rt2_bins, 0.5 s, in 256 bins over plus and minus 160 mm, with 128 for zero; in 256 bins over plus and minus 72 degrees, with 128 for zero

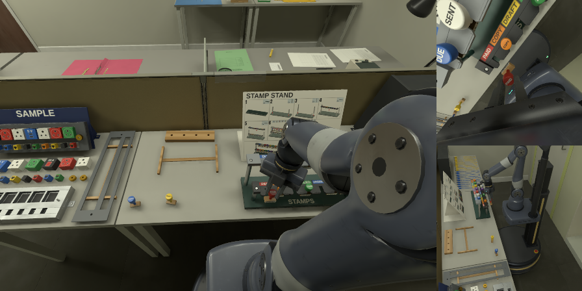R 283 -32 171, -15 10 -98, -60 -80 1, 21. Head -3 50. Camera 17 149 717, 64 -3 -77, -5 -100 0

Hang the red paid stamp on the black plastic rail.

0 131 128 102 128 128 127 255 128 128
